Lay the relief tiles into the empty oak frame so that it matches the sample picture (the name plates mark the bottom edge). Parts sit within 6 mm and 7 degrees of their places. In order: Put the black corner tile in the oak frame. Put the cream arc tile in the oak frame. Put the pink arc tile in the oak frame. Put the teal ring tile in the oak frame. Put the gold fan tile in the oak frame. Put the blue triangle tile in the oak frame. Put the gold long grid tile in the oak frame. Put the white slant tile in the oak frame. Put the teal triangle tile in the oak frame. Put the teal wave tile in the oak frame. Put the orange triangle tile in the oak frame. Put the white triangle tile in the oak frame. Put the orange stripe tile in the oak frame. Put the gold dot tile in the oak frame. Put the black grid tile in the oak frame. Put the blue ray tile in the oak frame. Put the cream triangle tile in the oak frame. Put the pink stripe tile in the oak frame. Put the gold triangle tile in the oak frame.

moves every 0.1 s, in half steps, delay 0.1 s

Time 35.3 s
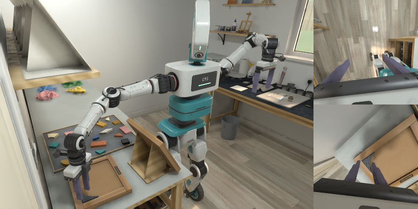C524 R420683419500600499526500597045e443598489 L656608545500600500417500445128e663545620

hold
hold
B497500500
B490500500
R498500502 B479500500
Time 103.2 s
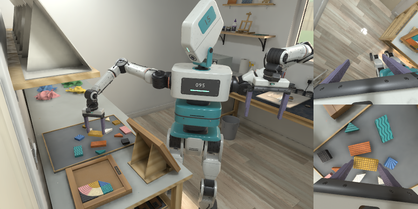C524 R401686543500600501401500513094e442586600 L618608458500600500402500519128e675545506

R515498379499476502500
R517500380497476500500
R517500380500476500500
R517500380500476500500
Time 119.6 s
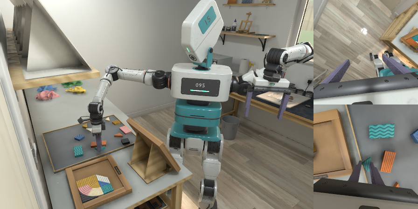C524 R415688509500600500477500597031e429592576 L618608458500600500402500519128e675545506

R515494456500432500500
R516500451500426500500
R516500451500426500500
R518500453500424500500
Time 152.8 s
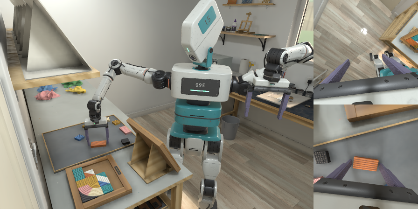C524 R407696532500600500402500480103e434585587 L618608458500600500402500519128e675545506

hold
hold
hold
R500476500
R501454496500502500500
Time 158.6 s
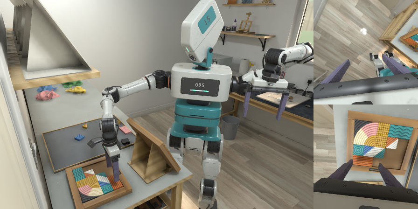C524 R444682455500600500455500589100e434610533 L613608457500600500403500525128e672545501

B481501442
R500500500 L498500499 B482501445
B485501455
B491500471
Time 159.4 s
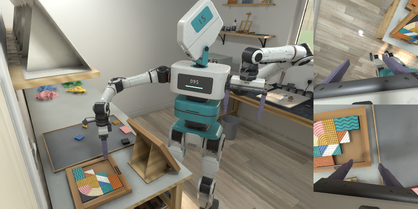C524 R429682491500600500474500596100e435610566 L595608459500600500410500544128e663545490

R499500502
hold
hold
hold
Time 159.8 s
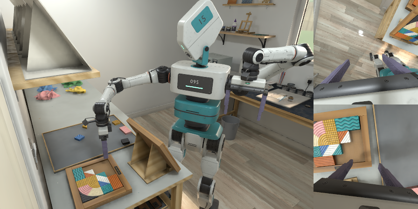C524 R429682491500600500474500596100e435610566 L595608459500600500410500544128e663545490

R500500504500500500460
R498502523500498500460
R497502551500494500460
R496504583500490500500
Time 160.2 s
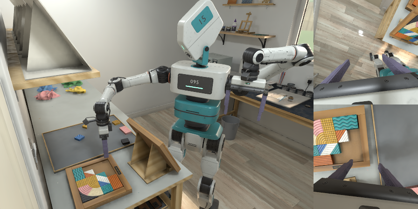C524 R428682495500600500472500596096e434610568 L595608459500600500410500544128e663545490

R494506607500488500474
R494506618501486498500
R495506620501486498500
R495508620501486498500
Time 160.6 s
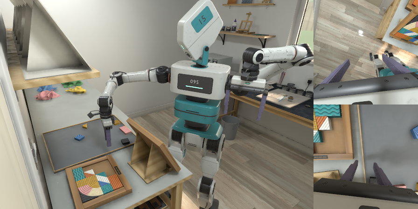C524 R427684518500600500463500593060e433606590 L595608459500600500410500544128e663545490

R495508620501486498500
R495506620501486498500
R495506620503486499500
R495508620503486499500
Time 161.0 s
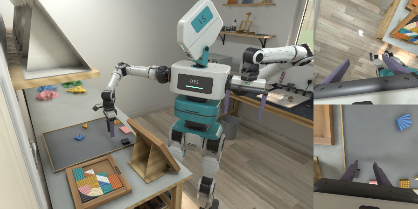C524 R426685545500600500453500588059e439596613 L595608459500600500410500544128e663545490

R493508619500486500500e555450579
R493506619500486500500
R495506620501486498500
R494508622503486499500
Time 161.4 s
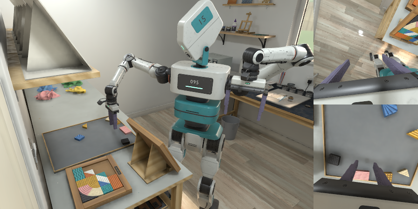C524 R425687572500600500444500583059e450584630 L595608459500600500410500544128e663545490

R492508617500486500500
R495506601500488500500e548476534
R497506582502490501500e538488528
R497510557
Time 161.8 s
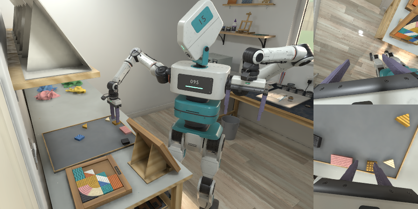C524 R424688596500600500436500577059e463575640 L595608459500600500410500544128e663545490

R496514538501496498500
R498514519
R500512509
hold
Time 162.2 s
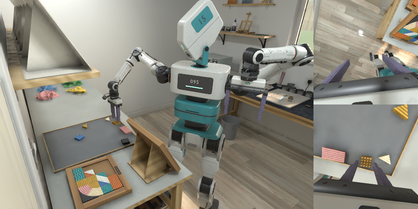C524 R423691603501600500434501575059e466575642 L595608459500600500410500544128e663545490

R500504500
hold
R500500500
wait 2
R498514499
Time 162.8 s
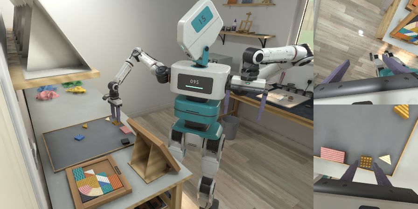C524 R423692604501600500434500575059e465575642 L595608459500600500410500544128e663545490

R498526499499498502500
R498524499
R498512499
R500504500
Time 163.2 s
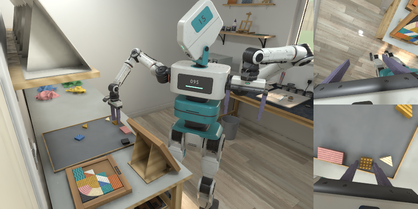C524 R423696603500600500433500574059e463576641 L595608459500600500410500544128e663545490

hold
hold
R500500500500500500477
hold
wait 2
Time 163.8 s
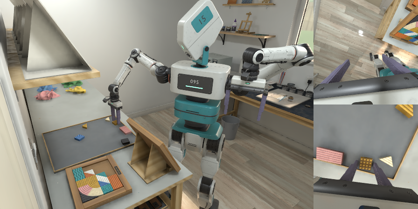C524 R423696603500600500433500574059e463577640 L595608459500600500410500544128e663545490

hold
hold
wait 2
R501478498
R497454497
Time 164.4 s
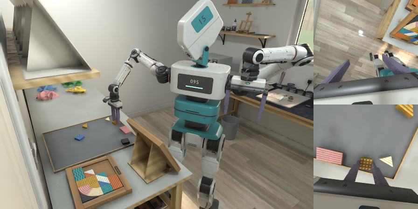C524 R423696603500600500433500574046e463577640 L595608459500600500410500544128e663545490

R483450484
R465458465501502498500e487510494
R445476441501504498500e459528475
R432494417500504500500e438536457
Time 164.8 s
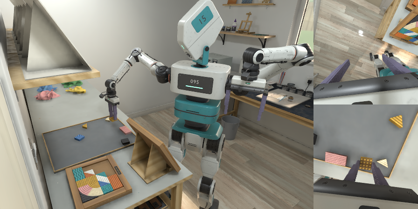C524 R417686598500600500434500575046e464575641 L595608459500600500410500544128e663545490

R434500403502504501500e430546445
R439500396501504503500
R447500393499504502500
R454500390499504502500
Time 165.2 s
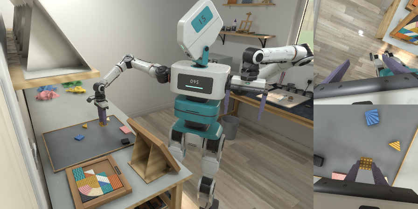C524 R403685576501600500436500577046e449585629 L595608459500600500410500544128e663545490

R465500386499504502500
R477500385499504502500
R501500384499504502500
R527500385499504502500
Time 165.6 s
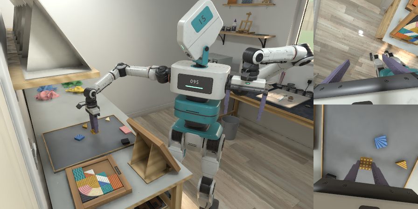C524 R397685551501600500439500579046e438596612 L595608459500600500410500544128e663545490

R540500389499504502500
R548500390499504502500
R556500393500504500500e488522427
R560500398500504500500
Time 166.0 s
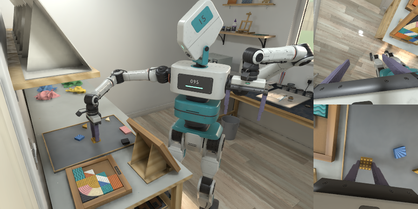C524 R406686526500600500442500581046e434604597 L595608459500600500410500544128e663545490

R566498400498504499500
R572500405498504499500
R577500409500504500500
R581500411500504500500
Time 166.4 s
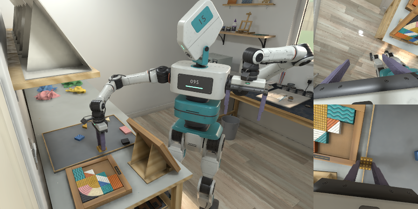C524 R421686504500600500445500583046e433609580 L595608459500600500410500544128e663545490

R577500414500504500500
R569500412498504499500
R545500404498504499500
R523500399
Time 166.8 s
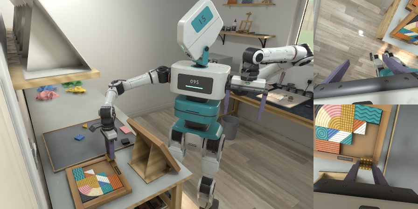C524 R438685481500600500448500585046e438613556 L595608459500600500410500544128e663545490

R514502410500502500500
R507504429499502502500
R503506453497502503500
R501506472
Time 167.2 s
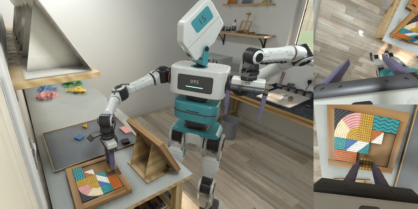C524 R440686465500600500449500586046e447613539 L595608459500600500410500544128e663545490

R500506485
R501506494
hold
R499502502
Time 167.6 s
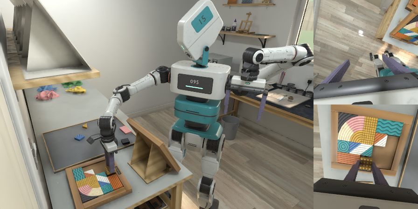C524 R441687463499600499449500586046e448614538 L595608459500600500410500544128e663545490

hold
hold
hold
R498508499503502499500
R498514499
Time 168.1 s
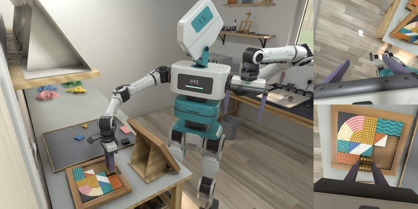C524 R440688463500600500449500586046e448614537 L595608459500600500410500544128e663545490

R500514496
R500510491
R500508491
R501508494500500500510
